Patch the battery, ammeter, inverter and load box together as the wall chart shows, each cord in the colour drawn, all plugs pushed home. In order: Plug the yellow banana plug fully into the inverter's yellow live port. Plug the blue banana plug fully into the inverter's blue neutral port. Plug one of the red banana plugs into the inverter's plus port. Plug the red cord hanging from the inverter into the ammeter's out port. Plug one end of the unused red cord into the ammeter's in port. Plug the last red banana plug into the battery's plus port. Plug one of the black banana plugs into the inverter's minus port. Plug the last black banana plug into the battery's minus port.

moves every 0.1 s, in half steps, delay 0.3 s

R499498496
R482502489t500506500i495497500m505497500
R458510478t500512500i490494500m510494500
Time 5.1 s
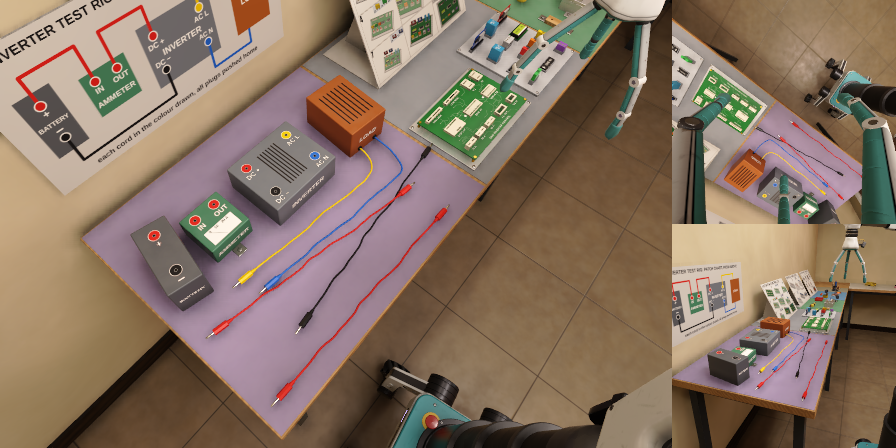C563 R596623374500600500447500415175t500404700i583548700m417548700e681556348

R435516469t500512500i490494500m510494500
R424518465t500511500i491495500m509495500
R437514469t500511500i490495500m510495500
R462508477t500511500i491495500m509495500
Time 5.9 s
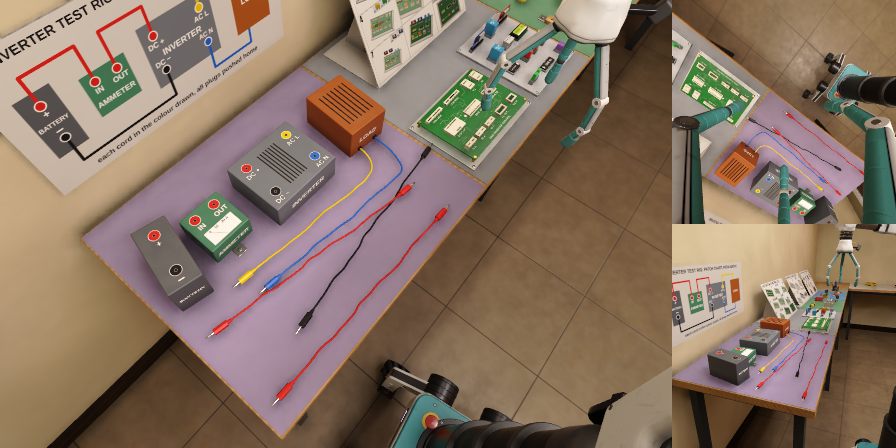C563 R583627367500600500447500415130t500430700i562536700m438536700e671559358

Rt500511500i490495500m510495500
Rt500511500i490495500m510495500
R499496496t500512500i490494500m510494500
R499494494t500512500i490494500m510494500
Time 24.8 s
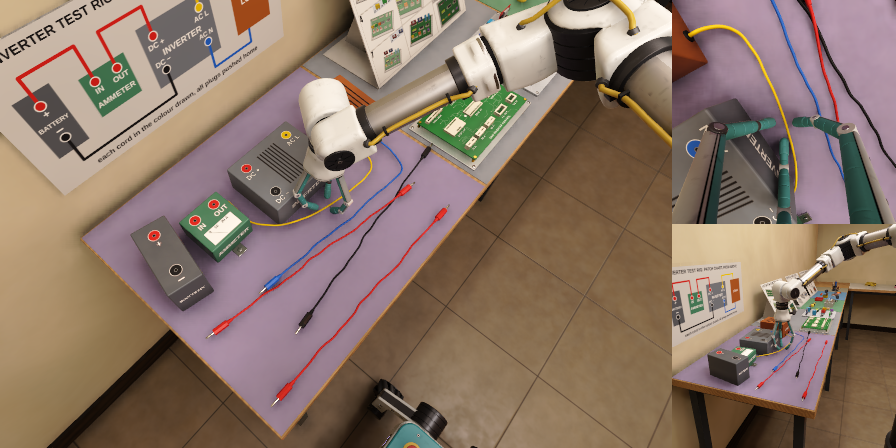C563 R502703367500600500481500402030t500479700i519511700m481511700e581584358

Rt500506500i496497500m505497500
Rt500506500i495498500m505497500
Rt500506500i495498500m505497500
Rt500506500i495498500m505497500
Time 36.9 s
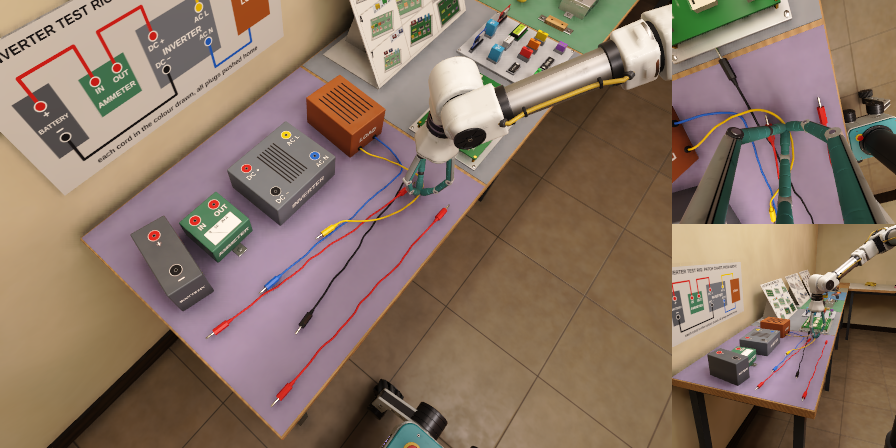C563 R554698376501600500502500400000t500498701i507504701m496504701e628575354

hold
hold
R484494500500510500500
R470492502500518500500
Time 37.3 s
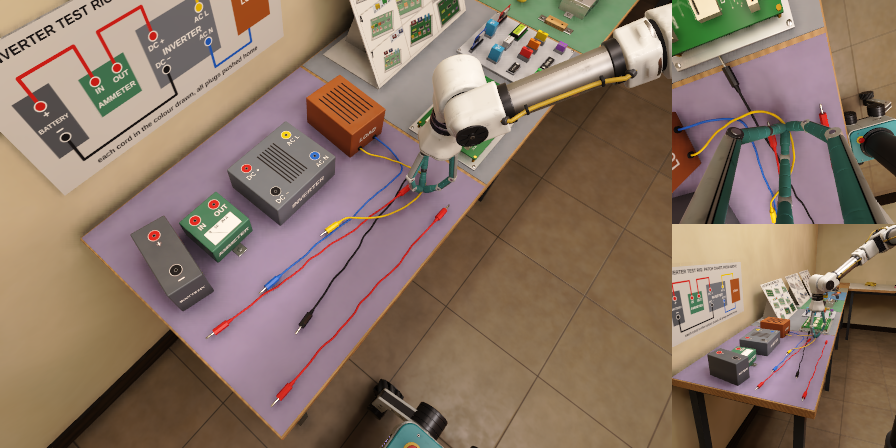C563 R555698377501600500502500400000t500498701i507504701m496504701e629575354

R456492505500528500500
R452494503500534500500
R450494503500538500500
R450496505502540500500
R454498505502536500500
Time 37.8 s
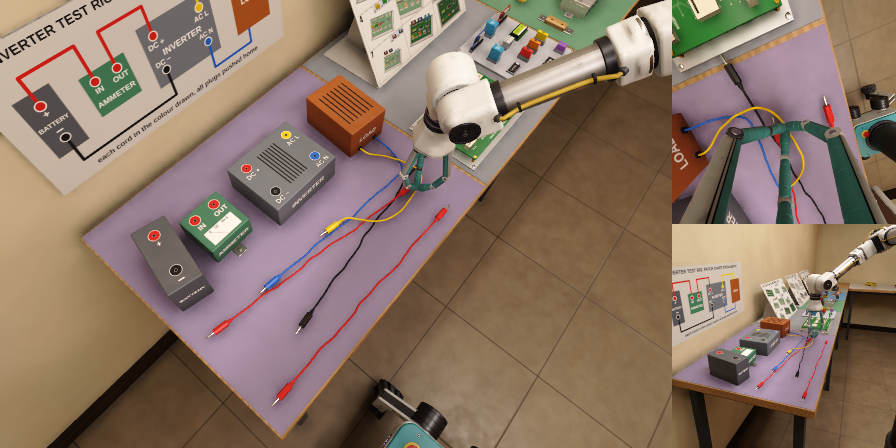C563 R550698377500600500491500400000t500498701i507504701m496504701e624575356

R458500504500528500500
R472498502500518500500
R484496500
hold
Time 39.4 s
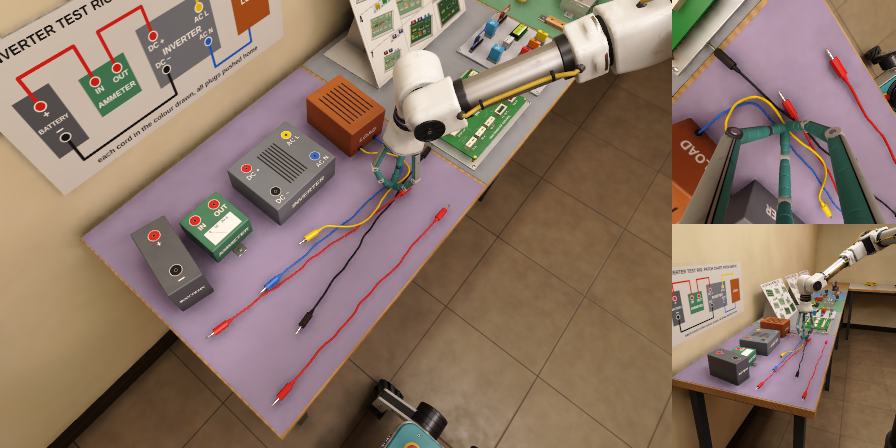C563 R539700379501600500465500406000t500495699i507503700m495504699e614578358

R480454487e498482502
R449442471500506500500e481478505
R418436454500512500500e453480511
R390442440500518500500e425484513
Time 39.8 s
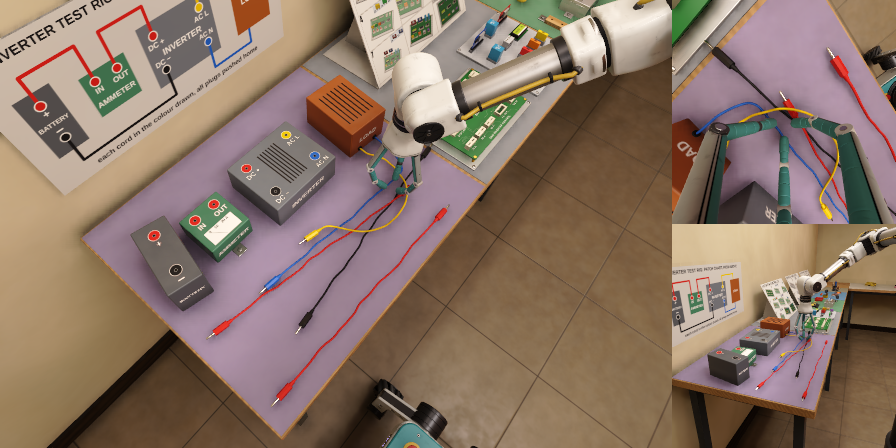C563 R539698378501600500465500406026t500481700i517510700m484510700e614577358

R372452430500522500500
R363462426500526500500
R361474422500528500500
R363484424500526500500
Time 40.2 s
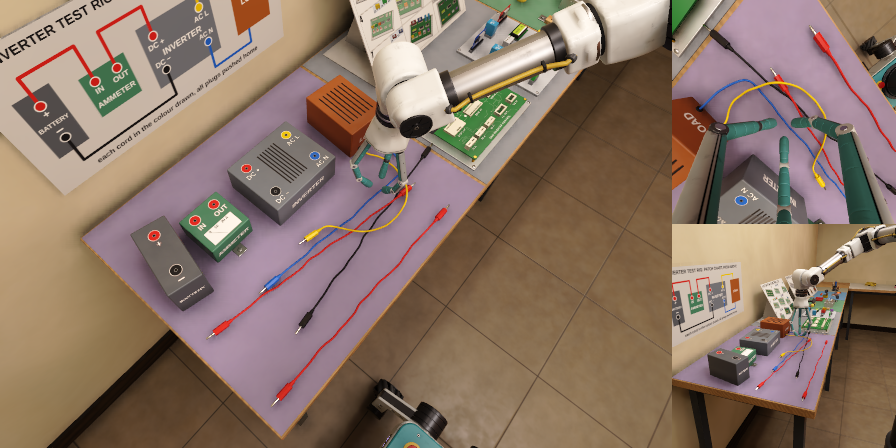C563 R525689371500600500458500409026t500481700i517510700m484510700e604574360

R372494428500522500500e383508489
R396506441
R422514455
R455514472
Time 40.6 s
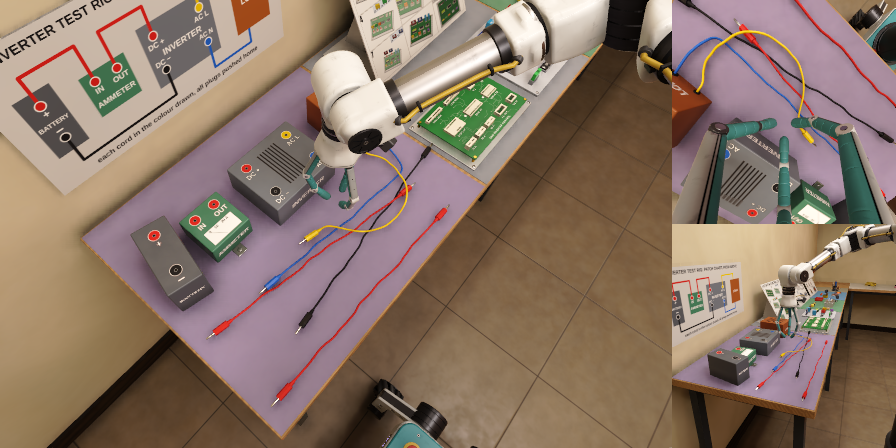C563 R502685359501600500445501417026t500481700i517510700m484510700e583575359

R478508485500502502500
hold
hold
hold
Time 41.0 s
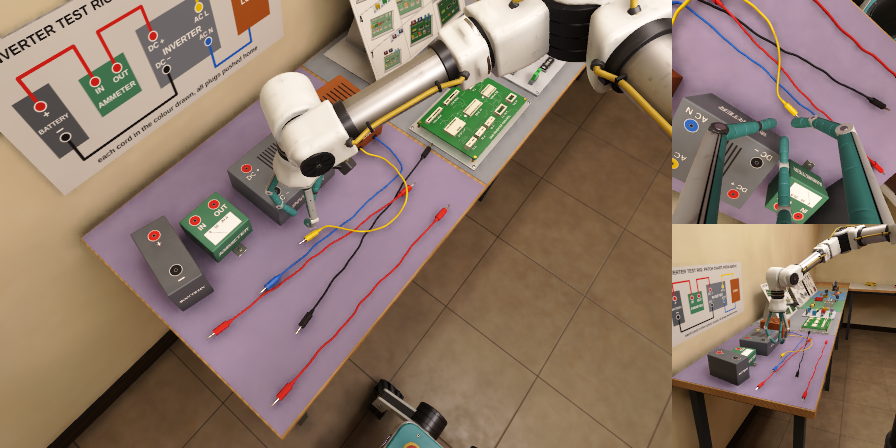C563 R490687351501600500441501419026t500481700i517510700m484510700e573577357

R515526494500492500500
R529552492500486500500
R533568489500484500500
R525566492500488502500
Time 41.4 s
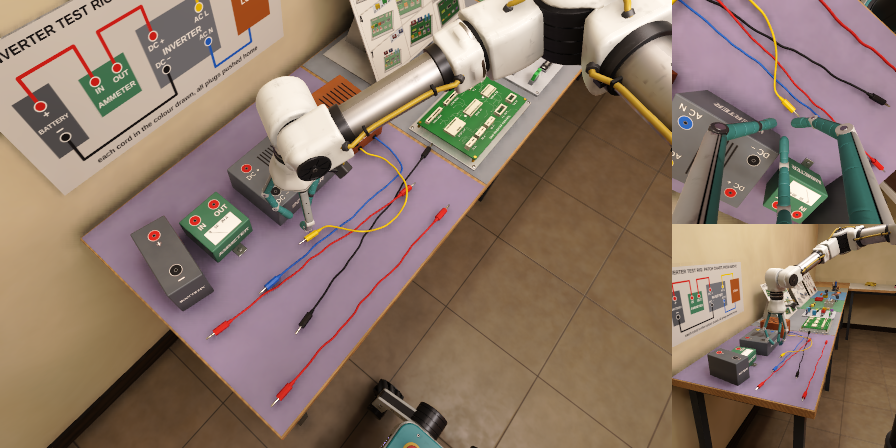C563 R489688351500600500442500419026t500481700i517510700m484510700e573578357

R515552494
R507540495
R503526495e493510497
R502520498
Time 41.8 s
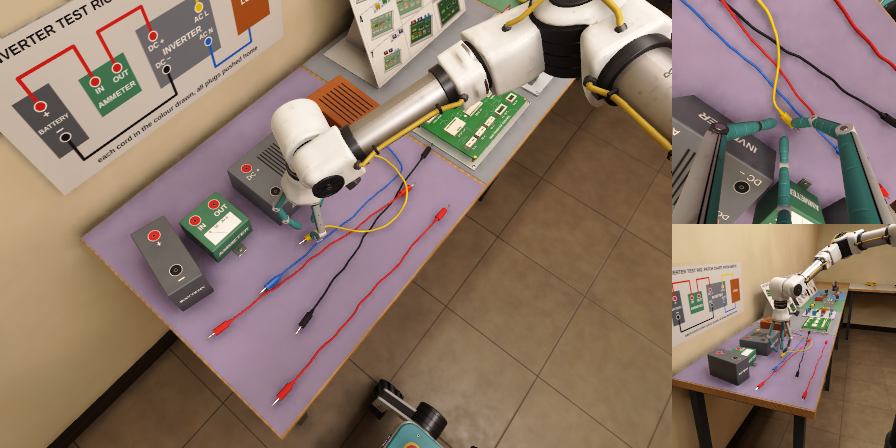C563 R494700350500600500448500415026t500481700i517510700m484510700e575583357

hold
R500504498
Ri499500500
Rm499500500
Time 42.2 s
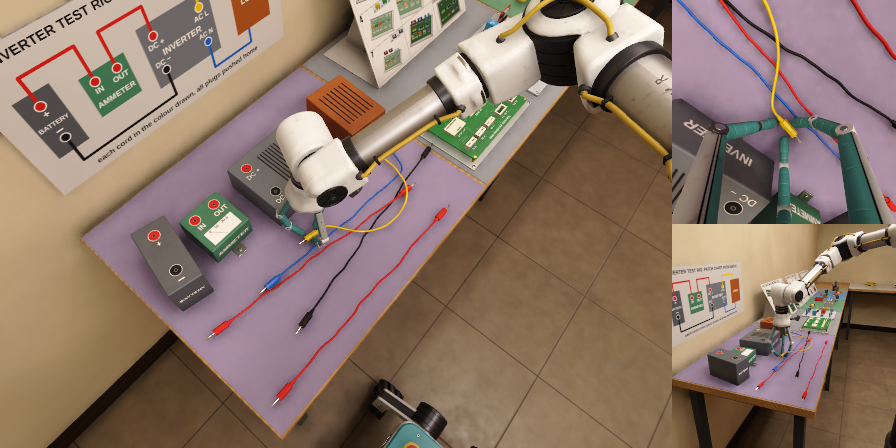C563 R494703350500600500448500415025t500481699i517510699m484510699e574585356

hold
Rt500501500
R502502498
R506500499m498500500
R508500501i498500500
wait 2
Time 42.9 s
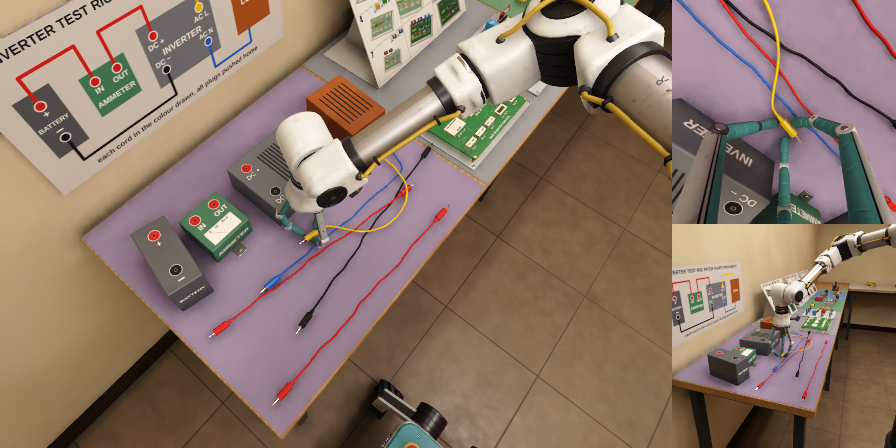C563 R494703350500600500448500415025t500481699i517510699m484510699e574585356

Ri500498500
Rt500499501i500498501m500499501
Ri501497501m501499501
Rt500502500i499497500m502498500
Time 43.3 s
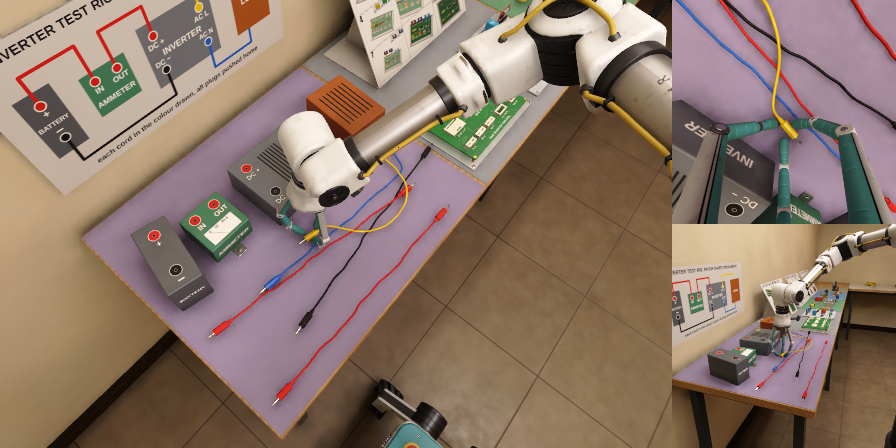C563 R495703350500600500448500414025t500482699i515511699m482510699e575585357

Rt500506500i496496500m505497500
Ri495497500
Rt500506500i495497500m505497500
Rt500501499i499499499m506497499
Rm505497499
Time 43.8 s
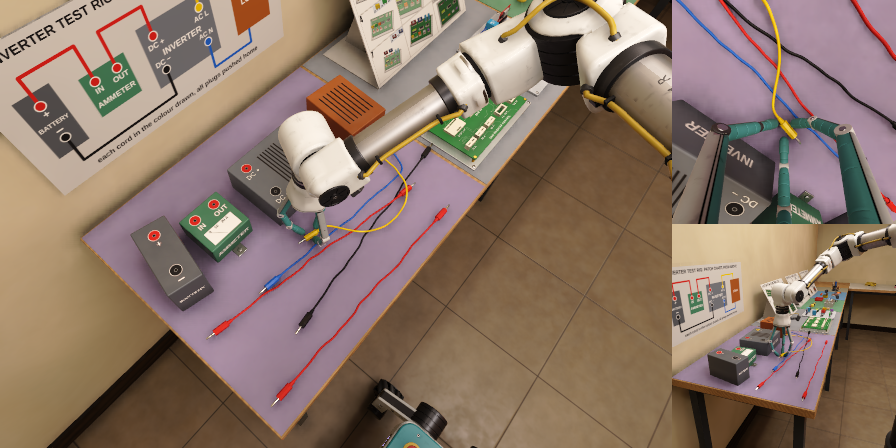C563 R495703350499600500448499414020t500486700i515509700m484509700e575584357

Rm505497500
Rt500502499i498497499m502499499
Rt500506498i492495497m507496497
Rt500510497i487492495m511493495
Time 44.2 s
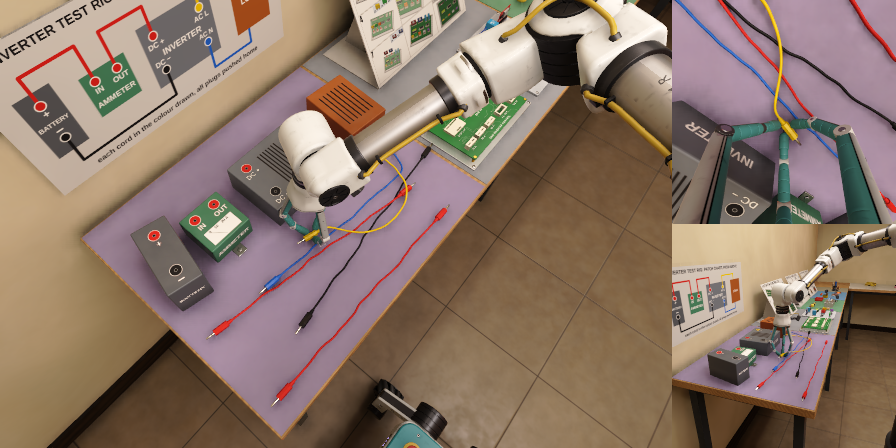C563 R495703350500600500448499415015t500487699i515510700m490506700e575584357

R502498498t500510497i485491495m513493495
R500490498i485490495m511496496
R500480498i487490495m509499497
R500460500i486489494m509500497
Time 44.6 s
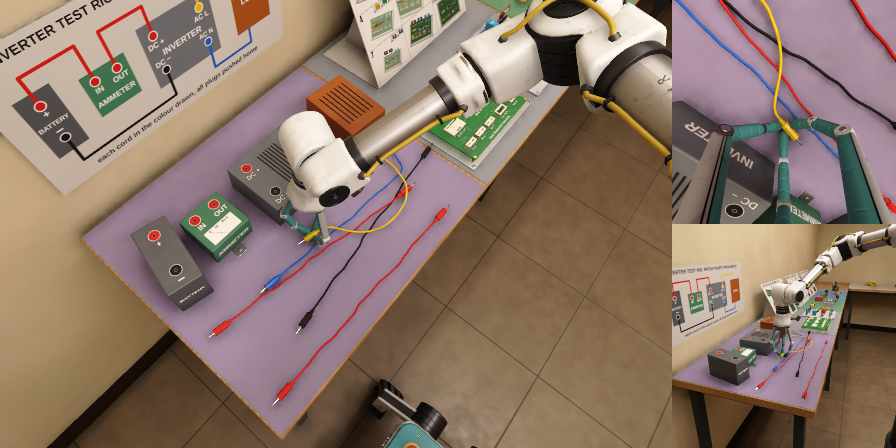C563 R495703350500600500448500415010t500490698i514509699m493503698e575585357

R500444502502496502500
R499426508513482508500
R498416514525464517500i487488494m510500497
R499416520534452523500
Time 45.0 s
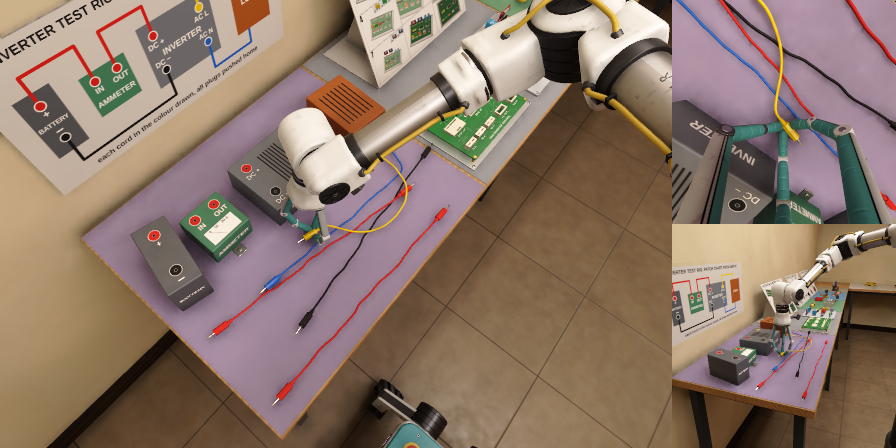C563 R495700351500600500448500415008t500491698i514509699m494502698e577582357

R500424524540446524500
R498436529544446524500m510501497e568482506
R495444531548446521500e561490503
R495452533549446519500e559494501
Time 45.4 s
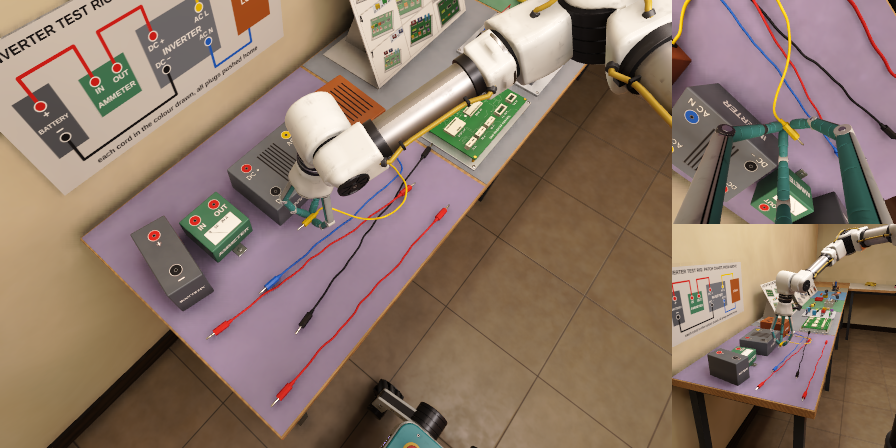C563 R494687355489599513466508406008t500491698i514508699m494502698e586576360

R495456535553448516500e557502500
R493462537555450514500e554512498
R492466538556452512500e552530494
R492472542560454507500i484490494m509501498e551542492
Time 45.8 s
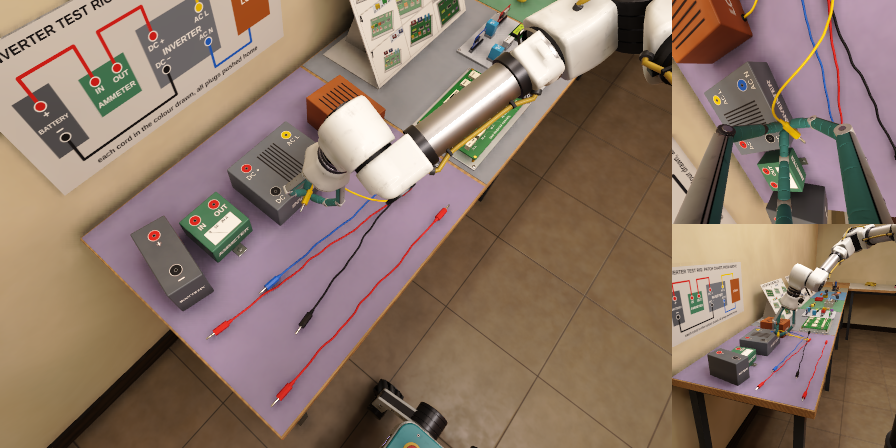C563 R492677362470590532493531405008t500492698i515508699m495503698e596575360

R493476546564458507500e541540492
R491480548565460504500
R489482550567462502500e525536492
R486486553569466500500e519544491
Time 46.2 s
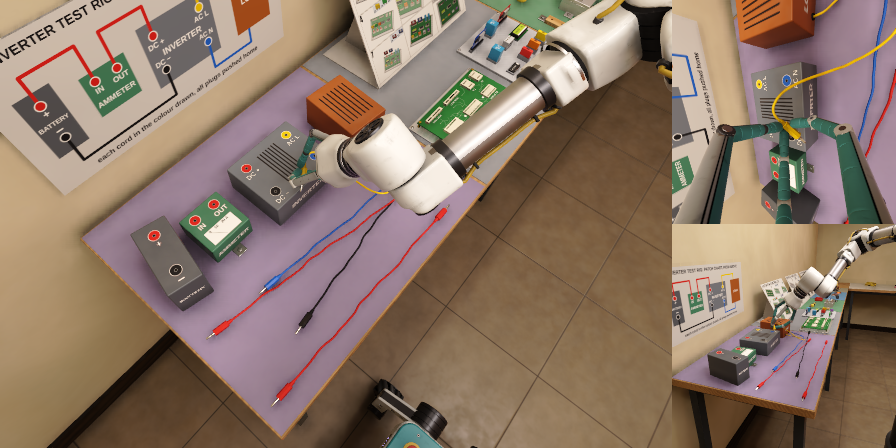C563 R490671370453574548515560422008t500492698i515508699m495504698e603580359

R484492557571470499500
R483498561570474497500
R480508566570476497500
R474522571566480496500
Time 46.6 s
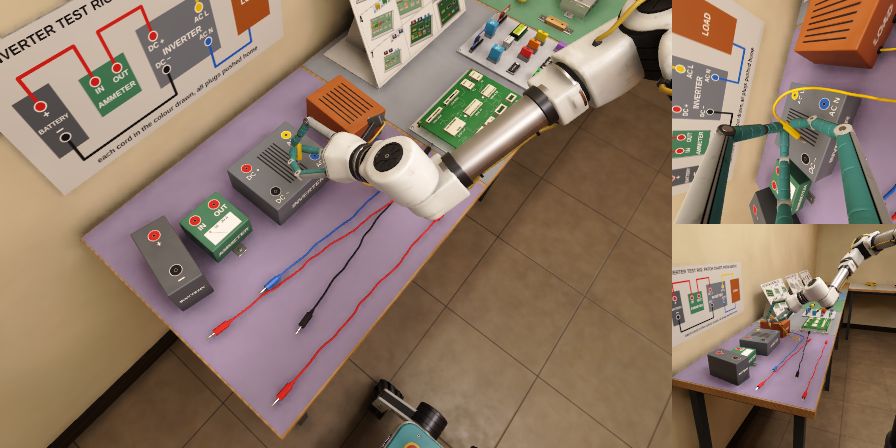C563 R487667381441552561528585454008t500492698i515509699m495504698e605587358

R470534571556486496500t501506498m508501497e457562486
R472540557538492496500
R477540538518496499500
R487528520
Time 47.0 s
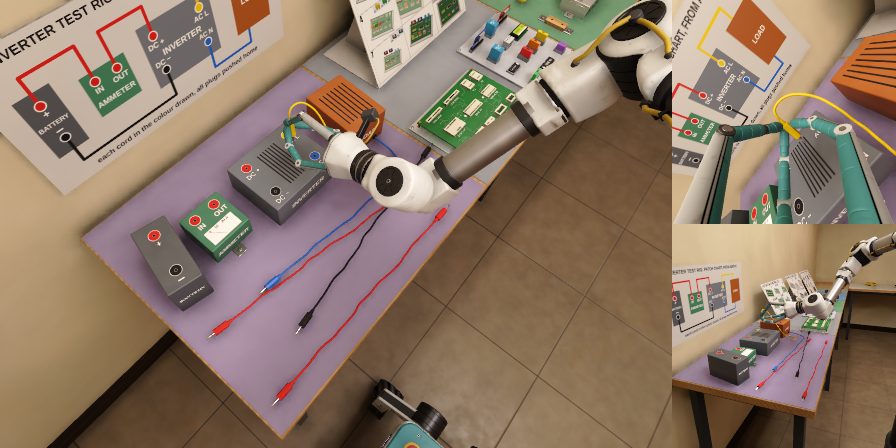C563 R483668391433530568532594490008t500492698i515509699m495504698e602592357

hold
Rt501505498i483490493m508501498
hold
R500498498
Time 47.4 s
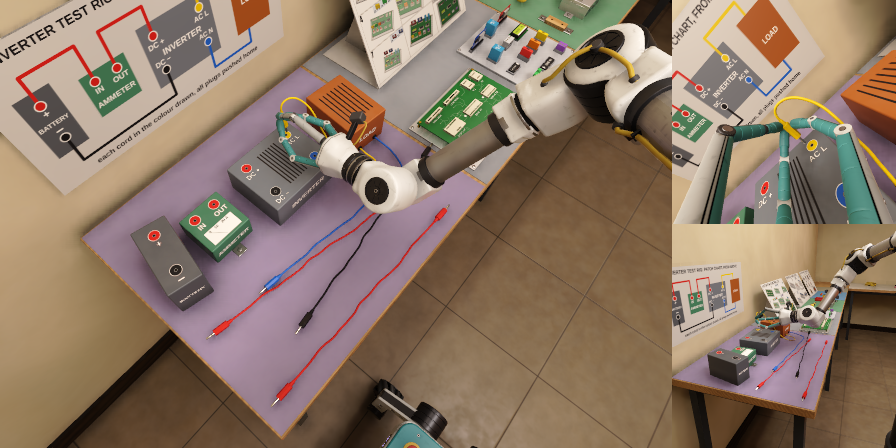C563 R479674400431519570533594506009t500492698i515509699m495504698e596600355

hold
hold
hold
R504504499505500503500
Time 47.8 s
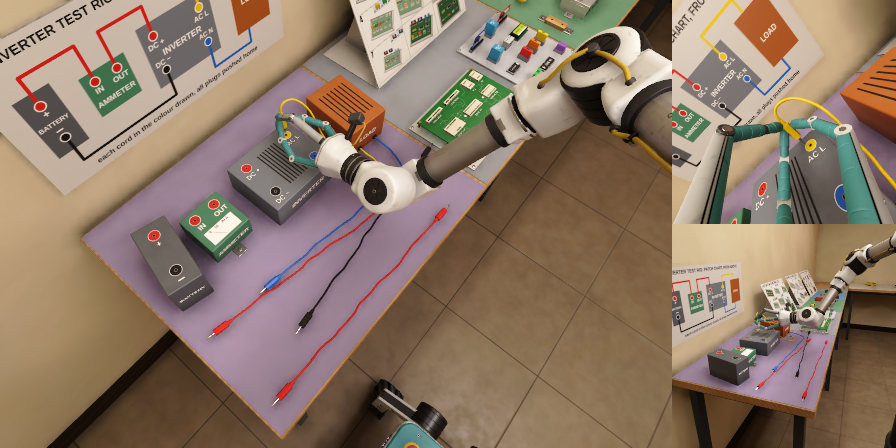C563 R478675400431519570533594506009t500492698i514509699m494504698e595600355

R506510499507502509500
R504516499507502509500
R500514498505500507500
R498512500503500506500
R498512500500500502500
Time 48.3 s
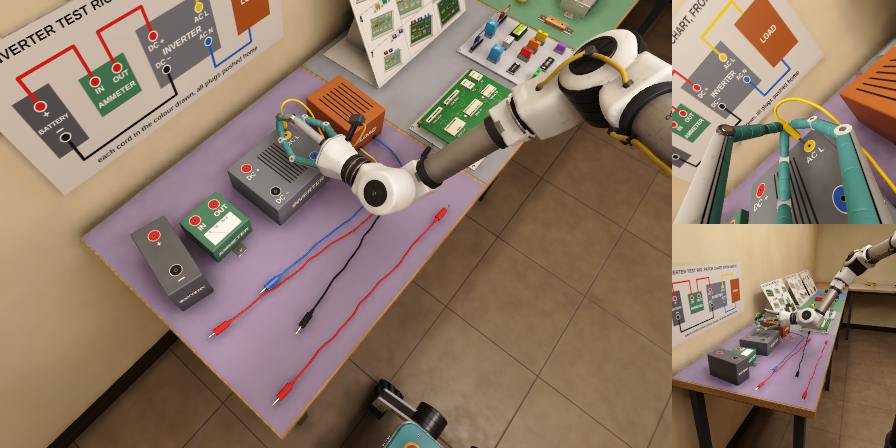C563 R479676401431516571530595508009t500492698i514509699m494504698e594603354

R501510496498500498500
R503506491495500495500
R505504491
hold
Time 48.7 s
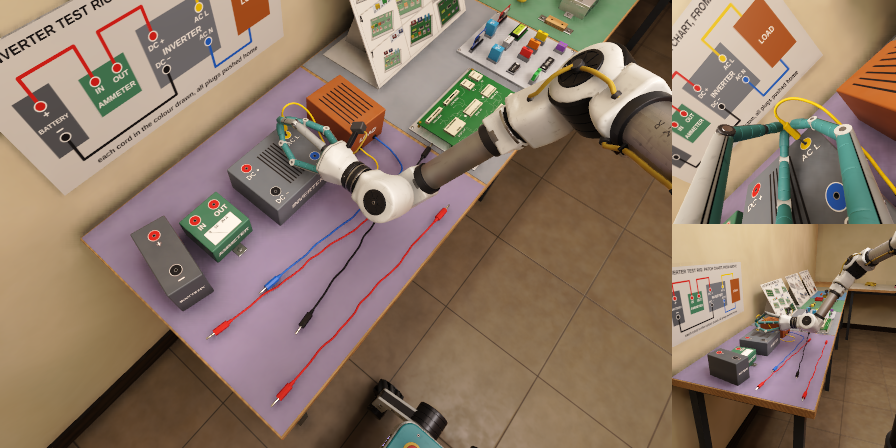C563 R479678401431513571528596509009t500492698i515509699m494504698e592605353

hold
hold
R501498496
hold
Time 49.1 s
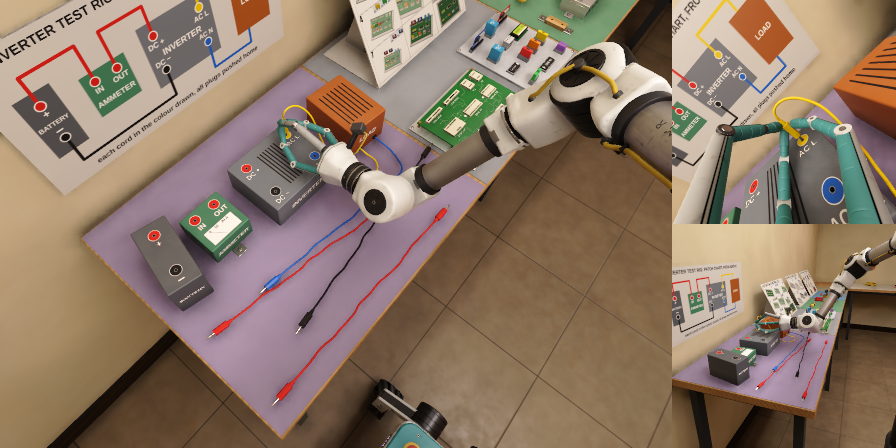C563 R479679400431516571530595508009t500491698i515508699m495504698e593605353

R501500496498500498500t501510497i474485488m513498496
R502504498493500495500t501511496i472485487m515498495
R502508498491500491500t501511496i472485487
R502512498488500490500t501511496i476487489m514499495
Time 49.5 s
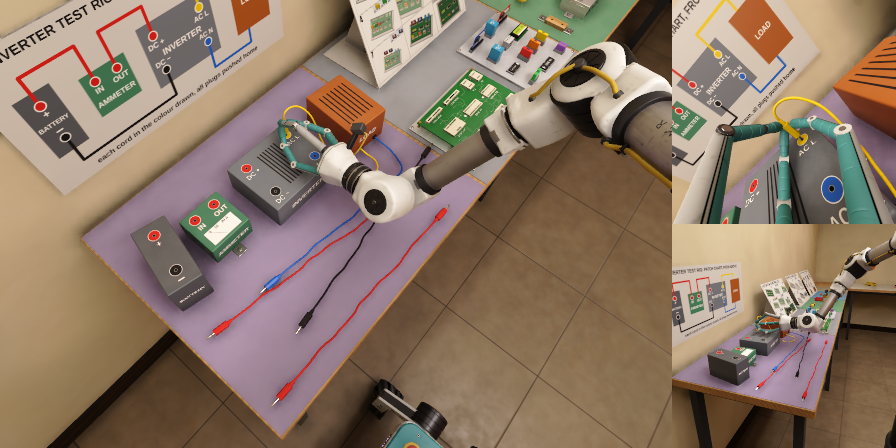C563 R479679400431516570530595507008t500491698i515508699m495503698e593605353

R502512498488500490500
R502512498490500489500
R501510496493500491500t501511496i474487488
hold
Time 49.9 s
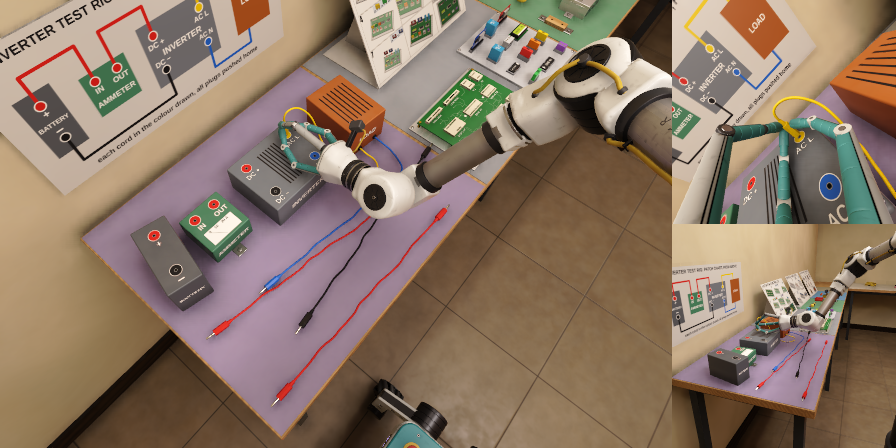C563 R479681400432523569534594502008t500491698i515507699m495502698e594603354

Rt501512496i475489489m512501496
R502508498498500498500
hold
Rt501512496i474489489m512502496
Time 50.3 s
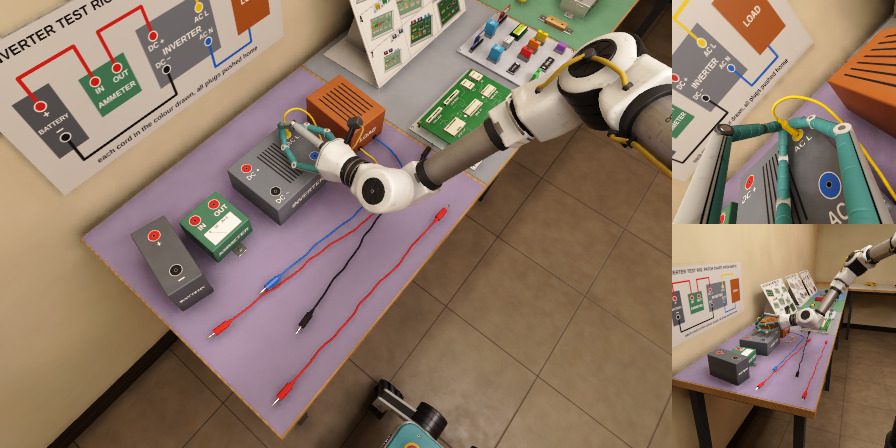C563 R479682400433527569537593500008t500490698i515506699m496501698e594602354

Rt501509497i481492492m509501497
R502502498495500497500t500503499i493497498m503500499
R500494498491502493500t500499500i501500500m499500500
R499482504471504482500i501501500m499502500
R497474507451508471500t500499500i501502500m499502500e512416525
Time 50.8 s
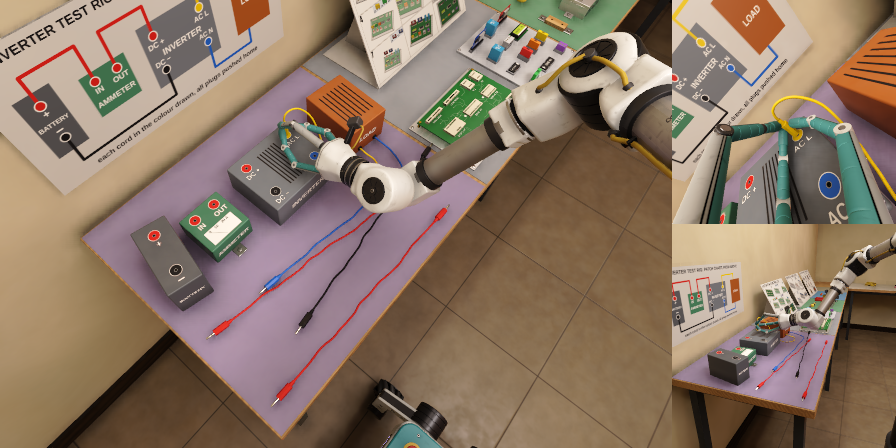C563 R479682400433528569538593499009t500489698i515506699m495501698e595602354

R495468509440510467500t500499500i501502500m498502500e498396527
R495470505440510467500t500497500i502502500m498502500
R494474503444510466500i501500500
R494476503447510468500t500499500i499499500m500501499
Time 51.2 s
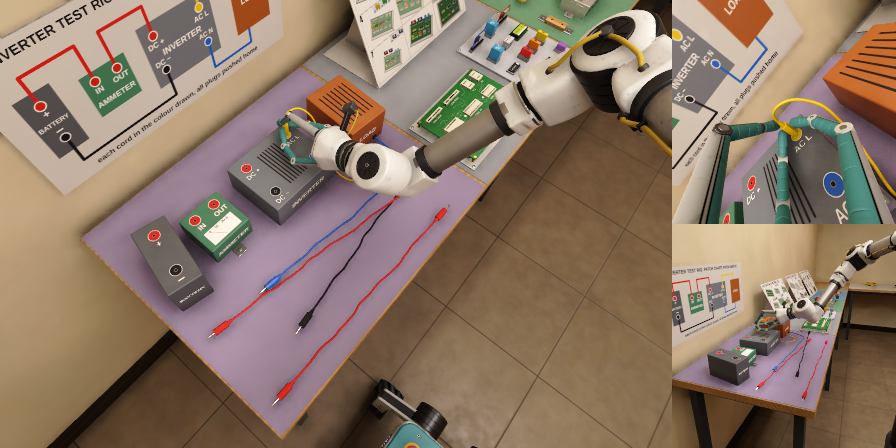C563 R480681401441551562549584478014t500487698i517508699m491503698e596591358

R495478505449512467500i497498500e432400504
R495478507451514467500i498499500e425424499
R493480507452516465500m501500500e420450492
R493484505454516464500m502499500e413480489
